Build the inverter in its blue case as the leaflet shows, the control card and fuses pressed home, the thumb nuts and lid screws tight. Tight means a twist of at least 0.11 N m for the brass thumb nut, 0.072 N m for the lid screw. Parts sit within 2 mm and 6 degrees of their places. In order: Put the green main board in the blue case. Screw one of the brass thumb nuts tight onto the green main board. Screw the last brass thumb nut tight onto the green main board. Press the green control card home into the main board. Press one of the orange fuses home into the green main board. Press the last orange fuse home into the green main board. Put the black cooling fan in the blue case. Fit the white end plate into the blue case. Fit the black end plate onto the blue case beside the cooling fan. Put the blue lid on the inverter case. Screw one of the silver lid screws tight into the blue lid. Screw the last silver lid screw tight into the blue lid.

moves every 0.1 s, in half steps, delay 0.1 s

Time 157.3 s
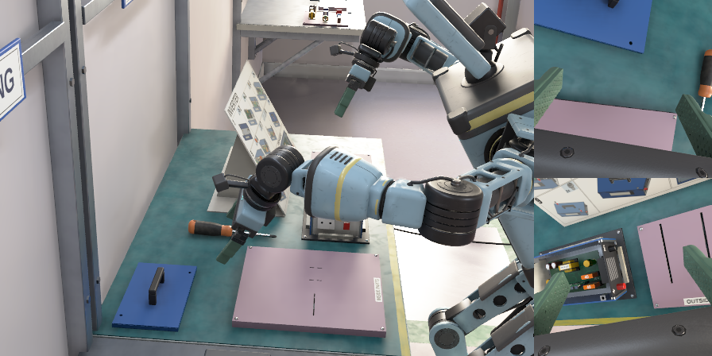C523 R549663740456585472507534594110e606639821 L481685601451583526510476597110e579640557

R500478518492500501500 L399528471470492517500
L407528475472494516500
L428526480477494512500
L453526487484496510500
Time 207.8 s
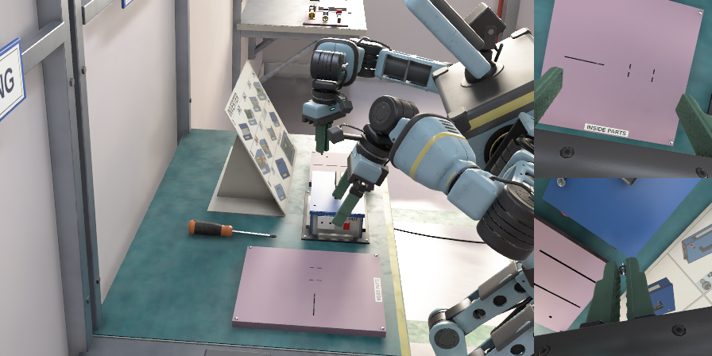C523 R538682711500600500441500419008e564642779 L540667604458591503507500600110e606639542

R487500415499424502500
R487500415499424502500
R490500414500424500500
R490500414500426500500
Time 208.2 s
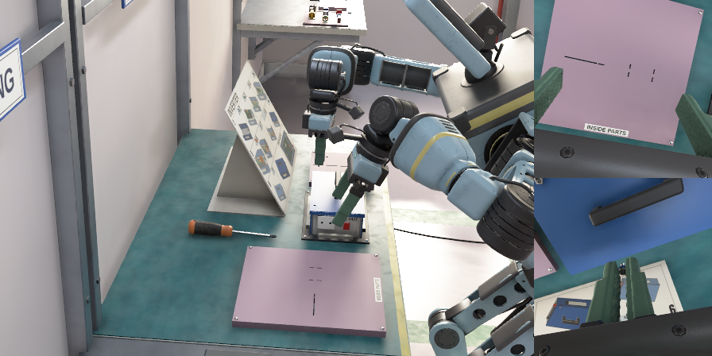C523 R536682692500600500494500400008e559642761 L540667604458591503507500600110e606639542

R489502416500426500500
R488510417500426500500
R490518424500430500500
R494534448499452502500
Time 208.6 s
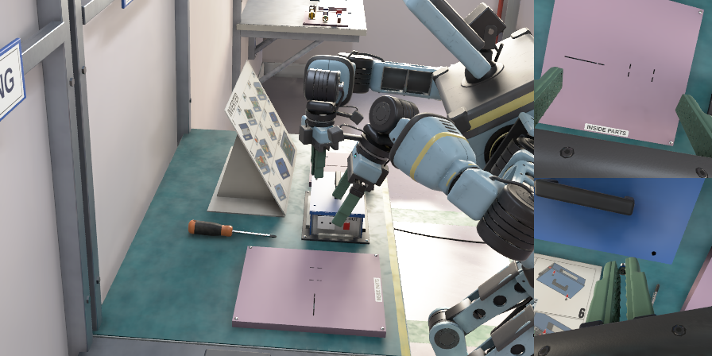C523 R533683674500600501547500412008e557642743 L540667604458591503507500600110e606639542

R498542475499476502500
R498530493
R498510499
hold
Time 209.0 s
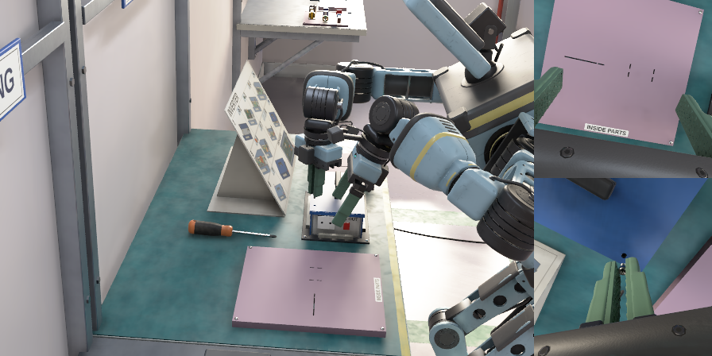C523 R532690668499600500561500421008e557645740 L540667604458591503507500600110e606639542

hold
R503514500
R504526501500500497500
R503522500
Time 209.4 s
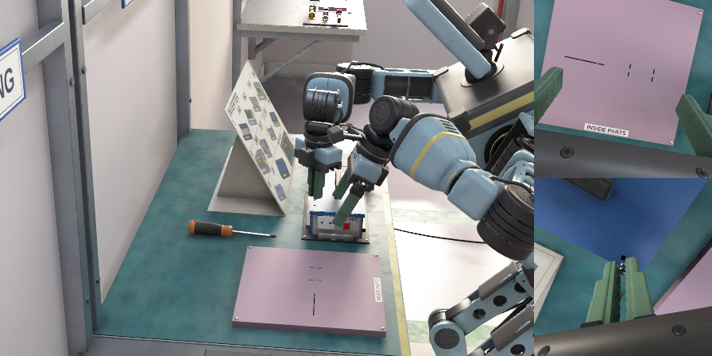C523 R533692668500600500561500421008e557647741 L540667604458590503507500600110e606639542

R500508500500500500500
hold
hold
R500504500
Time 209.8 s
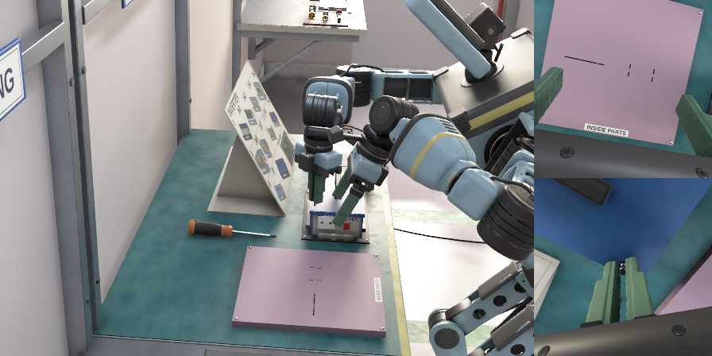C523 R533693668500600500561500421008e557647741 L540667604458590503507500600110e606639542

R499510502
R499514502
R500512500
hold
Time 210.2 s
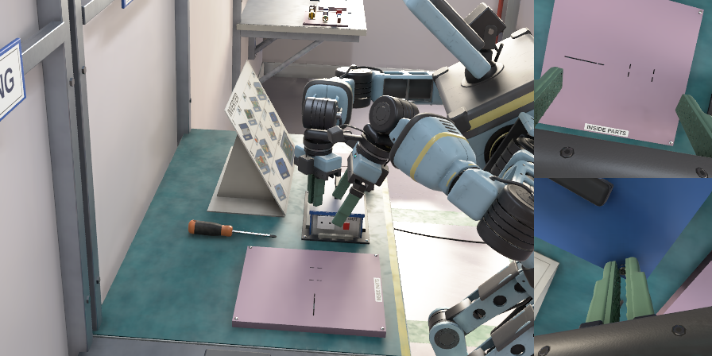C523 R533696668500600500561500421008e557648741 L540667604458590503507500600110e606639542

hold
R500502500500548500500
R500500500500596500500
R500500500500614500500
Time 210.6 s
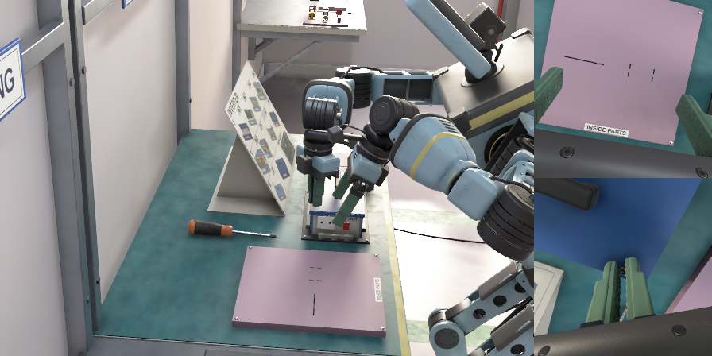C523 R533696668500600500531500405008e557649741 L540667604458591503507500600110e606639542

R500500500500616500500e500494500
R500500500500616500500
R499500502502616501500
R499500502502616501500
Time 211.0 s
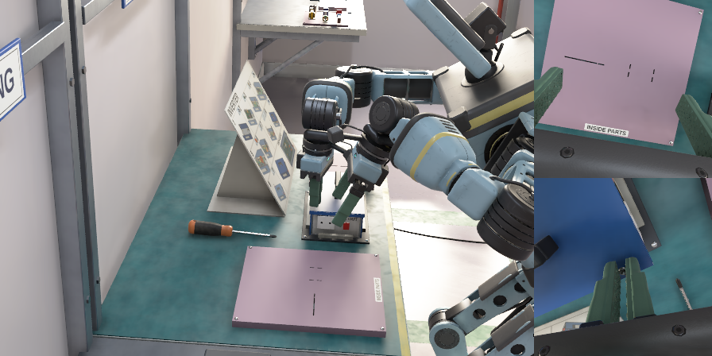C523 R533696668501600500448500415008e557648741 L540667604458591503507500600110e606639542

R499500502500616503500
R500500503500616503500
R500500503500616500500
R500500503500616500500
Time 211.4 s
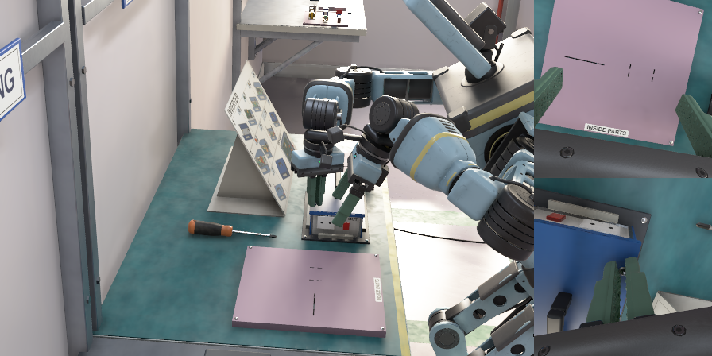C523 R533696668500600500401500484008e557648741 L540667604458591503507500600110e606639542

R500500503500616500500
R500500503500616500500
R500500503502616501500
R500500503502616501500
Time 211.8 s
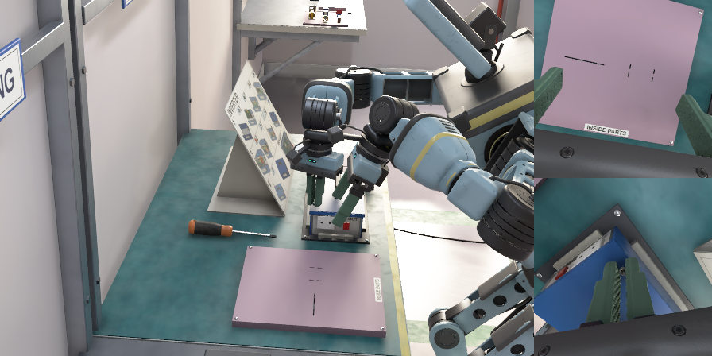C523 R532696668500600499424500565008e557649741 L540667604458591503507500600110e606639542

R503500503500616500500
R503500503500616500500
R503500503501616498500
R503500503501616498500
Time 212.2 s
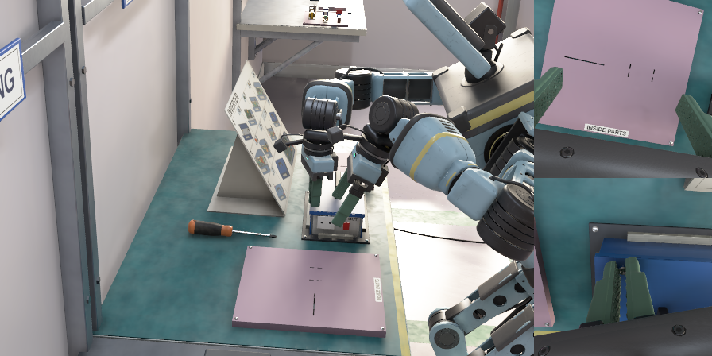C523 R532696668500600500501500600008e557649741 L540667604458591503507500600110e606639542

R503500503500616500500
R503500503500616500500
R503500500501616498500
R503500500501616498500
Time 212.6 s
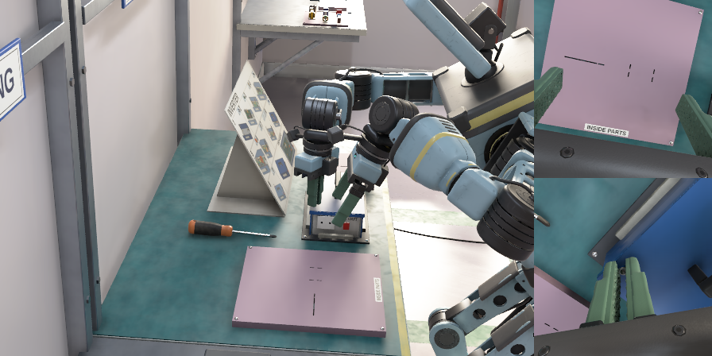C523 R532696669500600500577500564008e557650741 L540667604458591503507500600110e606639542

R503500500500606500500
R503500500500566500500
R503500500500524500500
R503500500500504500500
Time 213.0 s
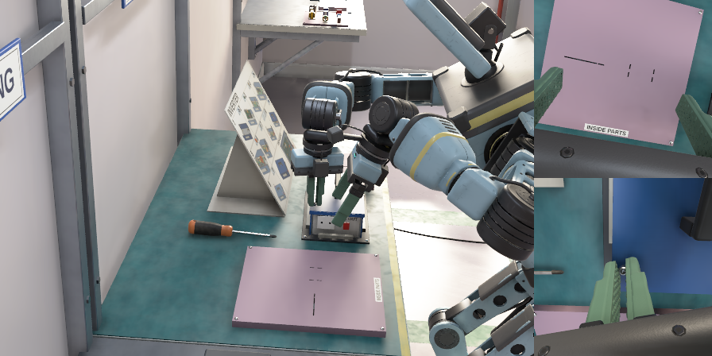C523 R533696669500600500598500518008e557651741 L540667604458591503507500600110e606639542

hold
R502500501500500500510
hold
R500500500
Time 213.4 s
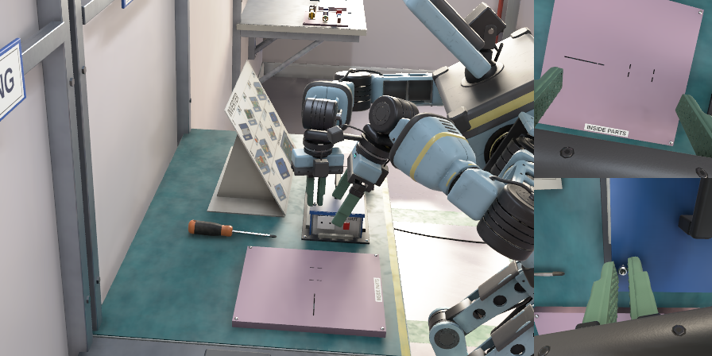C523 R533696669500600500599500517018e557651741 L540667604458591503507500600110e606639542

hold
R500500500500490500500
R500498500500450500500
R500496500501406498500
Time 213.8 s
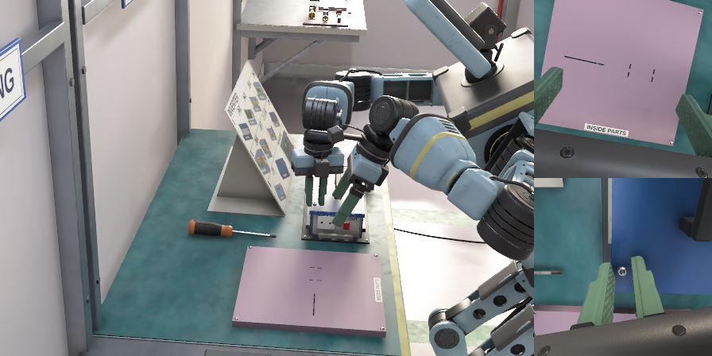C523 R533696669500600500595500532018e557650741 L540667604458591503507500600110e606639542

R501498498501386498500
R501500498500382500500
R498500499498382499500
R499500502500382500500
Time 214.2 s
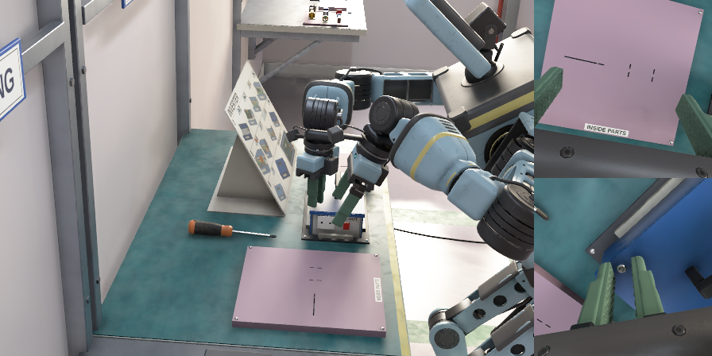C523 R533695668500600500537500593018e557649741 L540667604458591503507500600110e606639542

R500500500500382500500
R500500500500382500500
R500500500501382498500
R499500502501382498500
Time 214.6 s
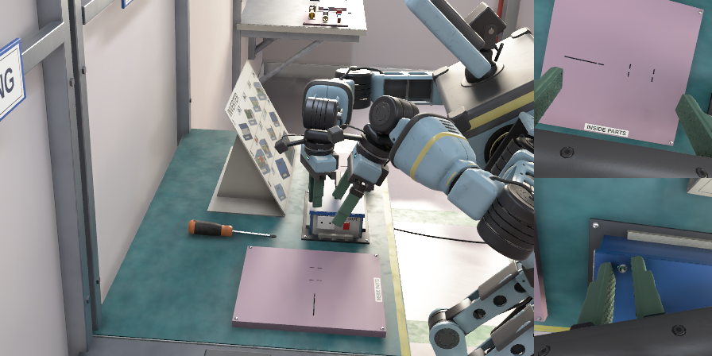C523 R533695668500600500452500588018e557649741 L540667604458591503507500600110e606639542

R500500500500382500500
R500500500498382499500
R500500500500382500500
R500500500500382500500
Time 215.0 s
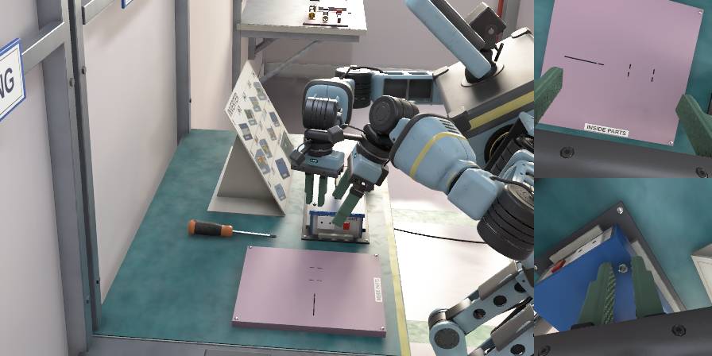C523 R533695669500600500402500519018e557648741 L540667604458591503507500600110e606639542

R500500500501382498500
R500500500501382498500
R501500498498380499500
R500500500498382499500
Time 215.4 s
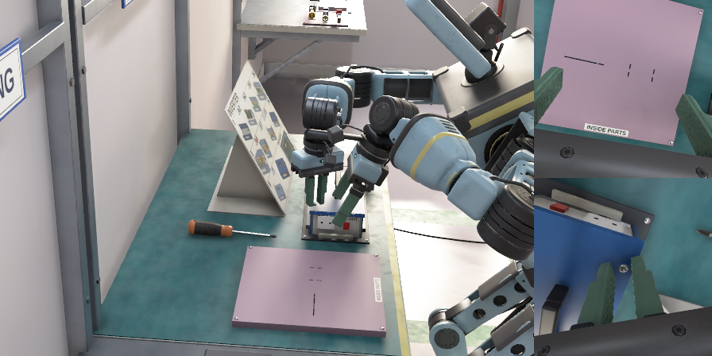C523 R533695668500600500423500436018e557648741 L540667604458591503507500600110e606639542

R500500500501382498500
R500500500501382498500
R500500500500382500500
R500500500500382500500
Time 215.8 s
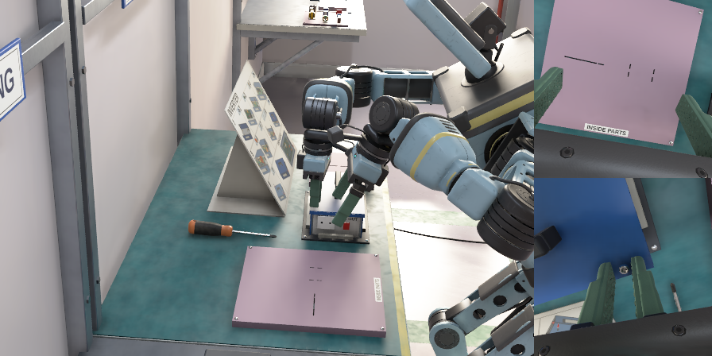C523 R533695668500600500501500400018e557648741 L540667604458591503507500600110e606639542

R500500500500380500500
R500500500501388498482
R500500500501432498500
R500500500500476500500
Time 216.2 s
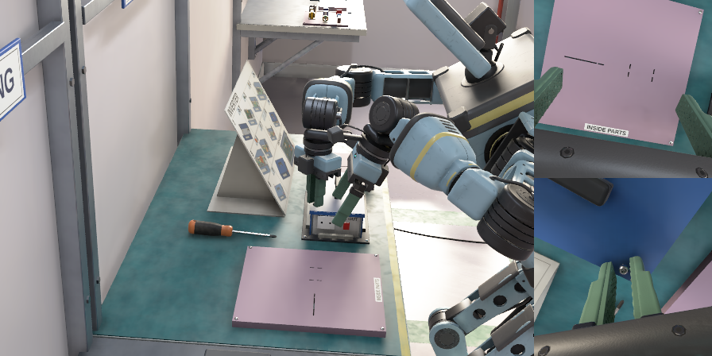C523 R533695668500600500568500426008e557647741 L540667604458591503507500600110e606639542

hold
R500500500500500500500
hold
hold
R500500500500548500500
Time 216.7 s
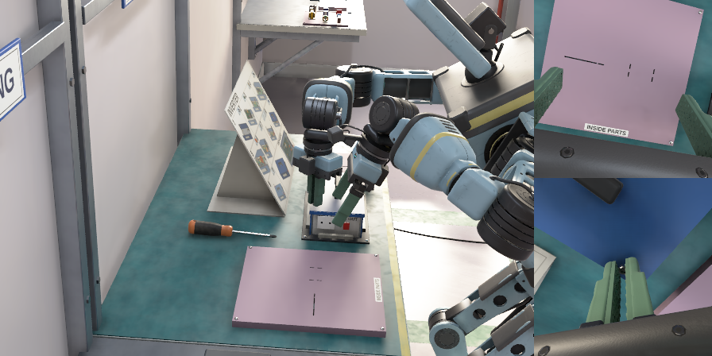C523 R533695668500600500569500428007e557648741 L540667604458591503507500600110e606639542

R500500500500598500500
R500500500500616500500
R500500500499618502500
R499500502500618503500
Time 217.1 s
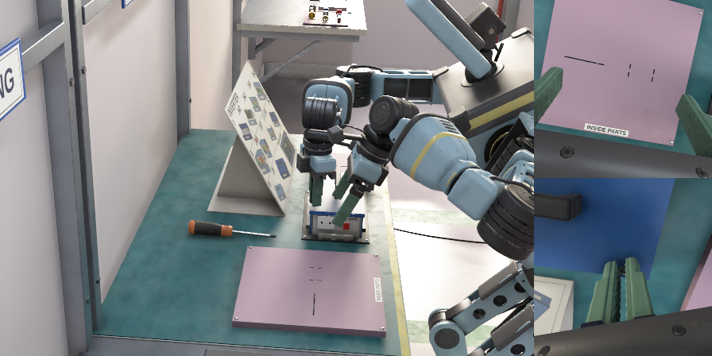C523 R533695668501600500508500400007e557648741 L540667604458591503507500600110e606639542

R499500502500620500500
R499500502500618500500
R499500502502618501500
R500500503502618501500
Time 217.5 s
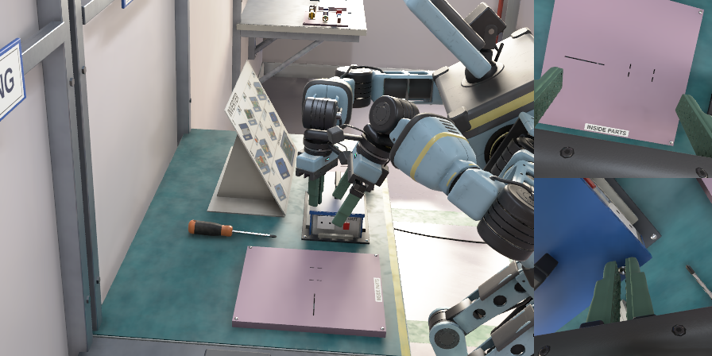C523 R533695668500600499428500430007e557648741 L540667604458591503507500600110e606639542

R500500503500620500500
R500500503500620500500
R500500503500618500500
R500500503502618501500
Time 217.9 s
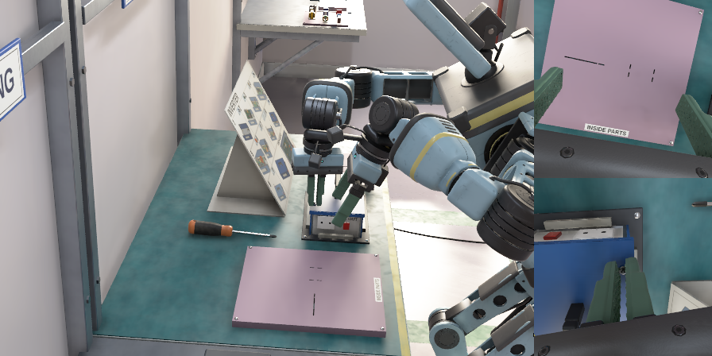C523 R533695668500600499401500512007e557649741 L540667604458591503507500600110e606639542

R502500504502618501500
R502500504500618500500
R502500504500618500500
R503500503501618498500
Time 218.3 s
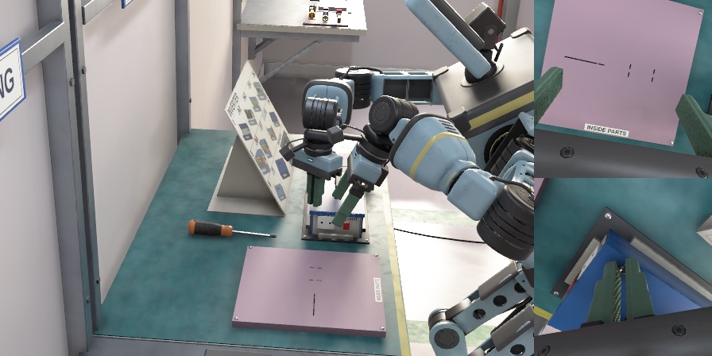C523 R532695668500600499446500584007e557649741 L540667604458591503507500600110e606639542

R503500503501618498500
R503500503500618500500
R503500503502618501500
R504500501501618498500
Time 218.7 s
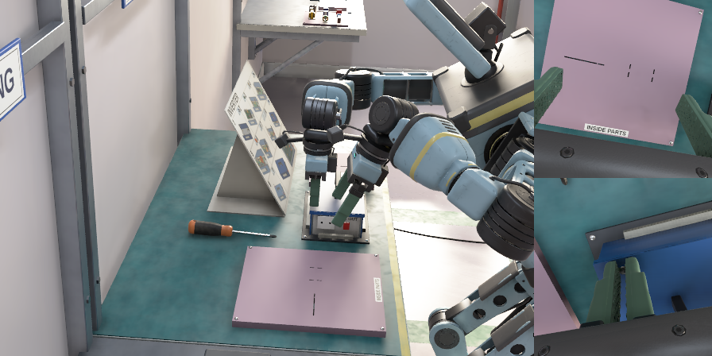C523 R532695668499600499531501595007e557650741 L540667604458591503507500600110e606639542

R503500500501618498500
R503500500500618500500
R503500500500610500500
R503500500500570500500
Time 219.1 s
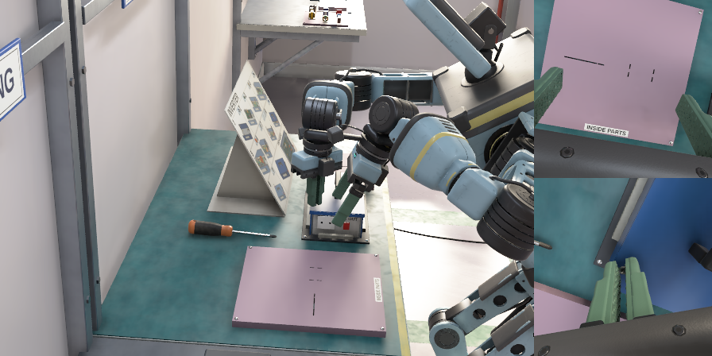C523 R533695669500600500593500537007e557650740 L540667604458591503507500600110e606639542

hold
hold
hold
R501500498498500499510
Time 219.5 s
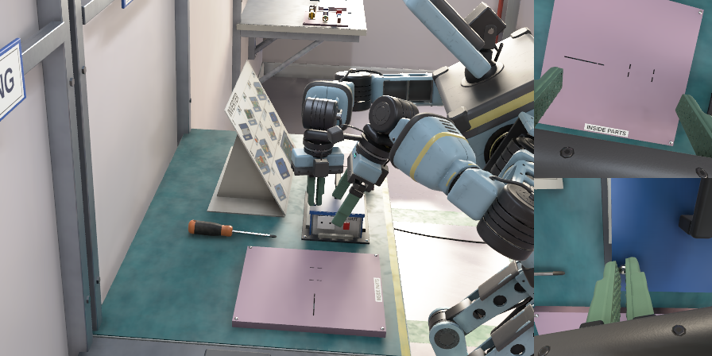C523 R533695669500600501598500517007e557651740 L540667604458591503507500600110e606639542

hold
hold
hold
R499500502500472500500
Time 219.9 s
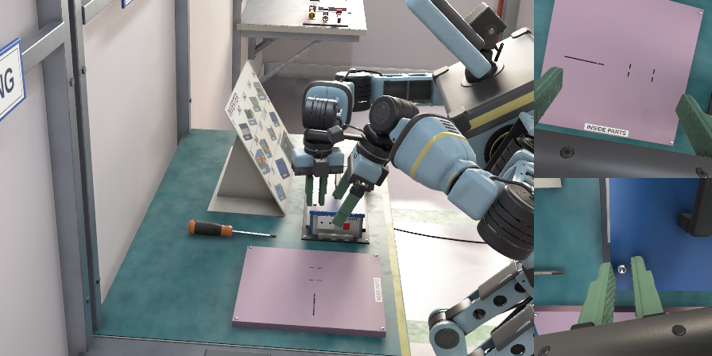C523 R533695668500600500599500517017e557651740 L540667604458591503507500600110e606639542

R499500502500426500500
R500500500500394500500
R500500500500384500500
R500500500500382500500
